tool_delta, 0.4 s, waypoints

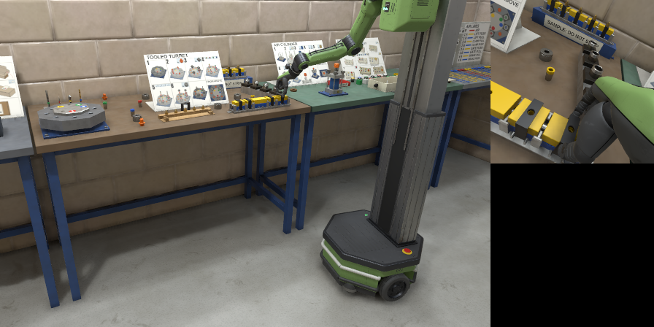R 206 547 2157, -15 98 -11, -49 2 87, 27, tips 14 18 124, 14 74 125, 6 45 62, -10 43 56. Base. Camera 1472, 1 41 91, 100 -3 0

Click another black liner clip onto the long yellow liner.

R497500509501499500485t503532491i505468490m500499501r500499501 B500500500
